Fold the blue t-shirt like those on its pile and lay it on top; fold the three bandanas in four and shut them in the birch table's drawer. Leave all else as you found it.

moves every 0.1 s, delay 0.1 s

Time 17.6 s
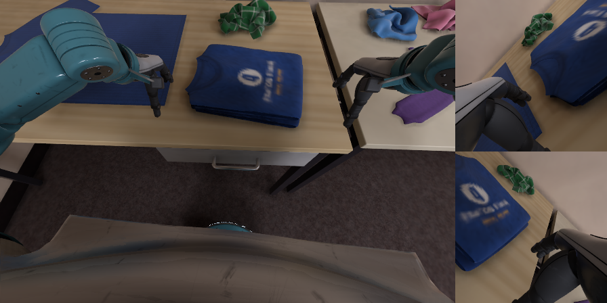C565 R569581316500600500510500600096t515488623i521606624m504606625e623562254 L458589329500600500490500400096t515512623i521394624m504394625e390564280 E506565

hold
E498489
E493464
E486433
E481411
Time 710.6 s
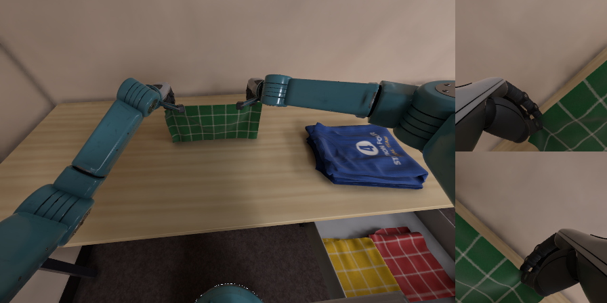C549 R523593383496592539491461591000t515543622i523554624m504554624e588546302 L450594377496592539509539408000t517456623i524445625m504447623e419585276 E494549

R502513479503500500500 L501513479503500500500
R502511477 L502511477502500500500e489513483
R503509477501500500500 L502509477
R502509476501500500500 L502508476501500500500
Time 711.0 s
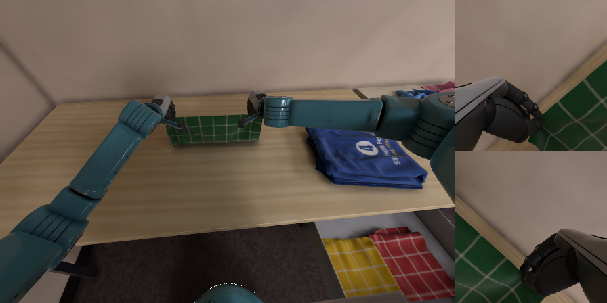C549 R523598374496590542491457590000t515543622i523554624m504554624e592549300 L451598368496590542509543410000t517456623i524445625m504447623e415591269 E494549

R503509476501500500500 L502509476501500500500
R502512478501500500500 L502512478501500500500
R502514480501500500500 L502515480
R502517480e505508496 L502517481501500501500
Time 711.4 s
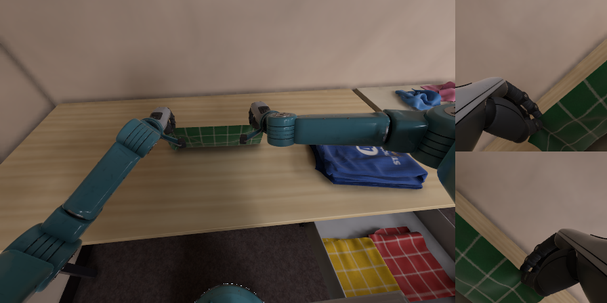C549 R524603365496590544491456589000t515543622i523554624m504554624e596553298 L451603358496590544509544411000t517456623i524445625m504447623e413597261 E494549

R502517481 L502517481
R502518481501500500500 L502517481
R502518482 L501517481
R502518481 L502518481
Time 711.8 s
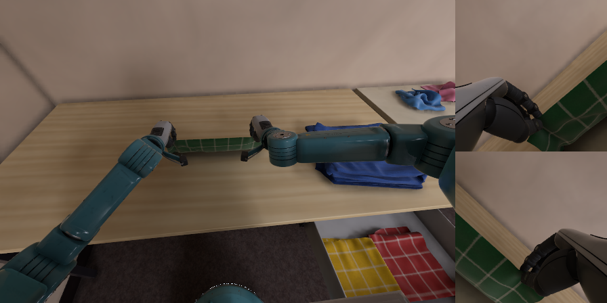C549 R525611356495589545491455589000t515543622i523553624m504554624e598557295 L452611349495589545509545411000t517456623i524445625m504447623e411601253 E494549

R502517481 L502518481501500500500
R502517481e502509496 L502518482
R502518482501500500500e501509496 L501518482
R502518482e501511496 L501517481
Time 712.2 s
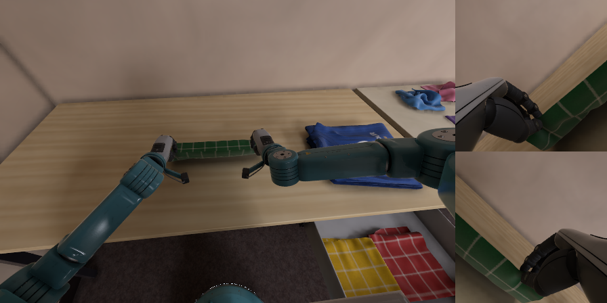C549 R526618349496589546491454588000t515544622i523553624m504554624e599562294 L453618343495589546509546412000t517456623i524445625m504447623e410605245 E494549

R502518481e501512495 L502517481
R502517481 L502518481
R502517482 L502518481501500500500
R502518481501500500500 L501518481e496503481
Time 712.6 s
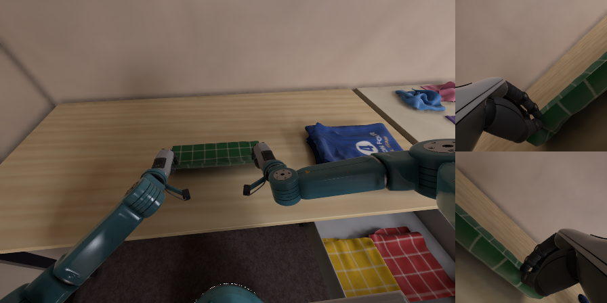C549 R527625341496589546491454588000t515544622i523553624m504554624e599567291 L454625334495589546509546412000t517456623i524445625m504447623e410607237 E494549

R502517481 L501517481
R502515480 L502515480
R502512479e500509495 L502513479
R502510477e500508496 L502510477
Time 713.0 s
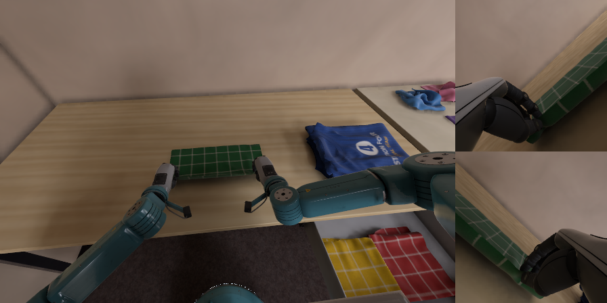C549 R528631333495588547491453588000t515544622i523553624m504554624e600572289 L455631326495588546509547412000t517456623i524445625m504447623e408608229 E494549

R502508477e501508495 L502508477
R502507480e501508495 L502506481
R502504486 L501504486
R501503493 L500502493
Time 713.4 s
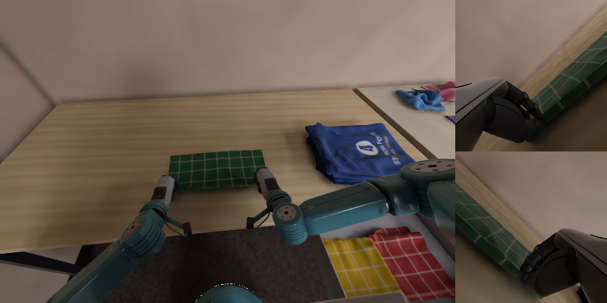C549 R528634324495588547491453588000t515544622i523553624m504554624e600575287 L455634318496588546509547412000t517456623i524445625m504447623e408608222 E494549

R500501498 L500501498
hold
hold
R500500496 L500500496
R501500492 L500501492
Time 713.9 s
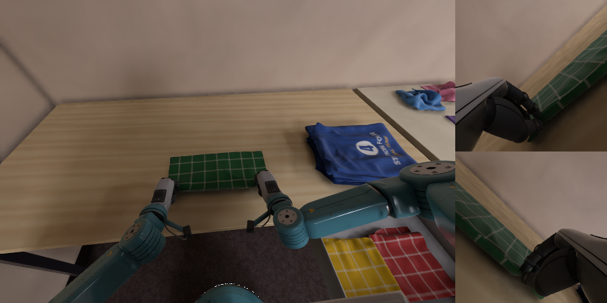C549 R528634324495588547491453588000t515544622i523553624m504554624e600575286 L455634317495589546509546412000t517456623i524445625m504447623e408608221 E494549

R502500488 L501501488
R502501485 L502500485
R501501483 L502500483
R502500484e500503497 L501500484
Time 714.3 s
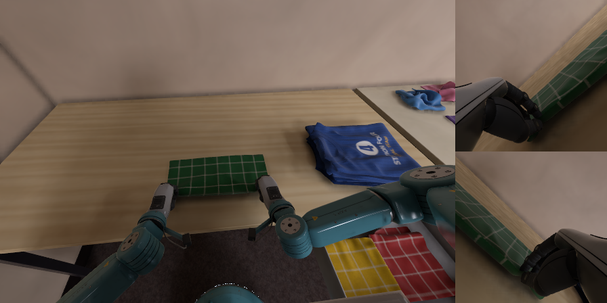C549 R529634318495588547491453588000t515544622i523553624m504554624e601577285 L456634311495588546508547412000t517456623i524445625m504447623e407608216 E494549

R501500487e500502499 L501500487
R501500491e500502499 L501500490
R501501494
L500500498
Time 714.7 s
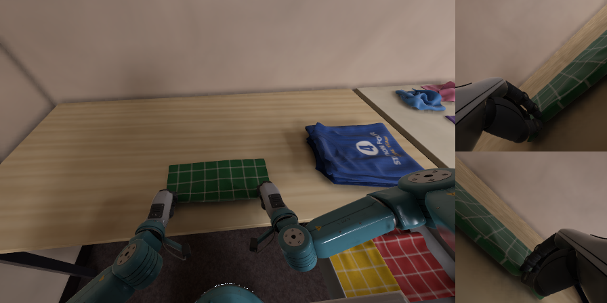C549 R529634313495588547491453588000t515544622i523553624m504554624e601578284 L456634307496589546509547412000t517456623i524445625m504447623e407608213 E494549

R500500500
hold
hold
R500498500499500500500t503518492i497487494m500495497 L500498500t501481491i496514494m500503498
R500495501498500500500t502508497i498494498m500498499 L500496501499500500500t499492497i497507498m500500499
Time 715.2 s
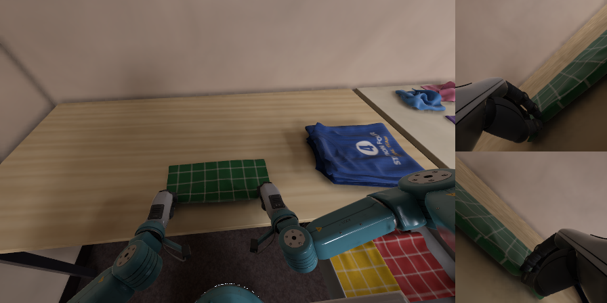C549 R529633313495589546491454588000t514543622i522554624m504554624e601578284 L456634307495589546508546412000t517456623i524445625m504447623e407608213 E494549

R500493501497500500500t501491502i499507501m500508501 L499493501497500500500t498509501i497496500m500491502
R501492501496499499500i500505501m500504501 L499492501495501499500t498509502i498497501m500495502
R500491502495497499500t501485502i499511500m500510501 L500491502495503500500t499516501i498491500m500489502
R499491504496495499500t500493501i500504500m500502500 L501491503496505500500t500508501i499496501m500497501e490495514
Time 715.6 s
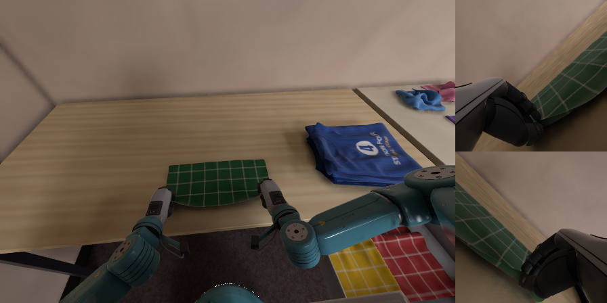C549 R529631314496591541489459590010t515535624i521560625m504560625e603575285 L456631307497591541507541409010t515465624i521440625m504440625e405607216 E494549

R499491505496494499500t500492500i500507500m500506500 L501491503496506500500t500509500i500493500m500493500
R499491505496494499500t500498500i500502500m500502500 L501491503496506500500t500502500i500498500m500499500
R499491504496494500500t500493500i500507500m500507500 L501491503496506500500t500506500i500493500m500494500
R499491504496494500500t500498500i500502500m500503500 L501491503496506500500t500502500i500498500m500498500
